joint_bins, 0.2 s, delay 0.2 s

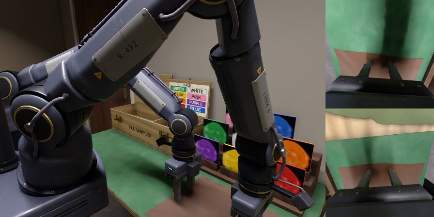R joints 52 40 9 104 -45 29 -97, 347 -473 13, 0 0 -100, -100 0 0, 49. L joints -54 86 2 61 -18 50 -22, 349 -272 13, 0 0 -100, 100 0 0, 47. Torso joints 572. Base. Camera -38 -610 412, 66 71 -25, 73 -68 -3

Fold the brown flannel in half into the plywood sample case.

128 128 128 128 128 128 128 90 128 128 128 128 128 128 128 85 128 128 128 128
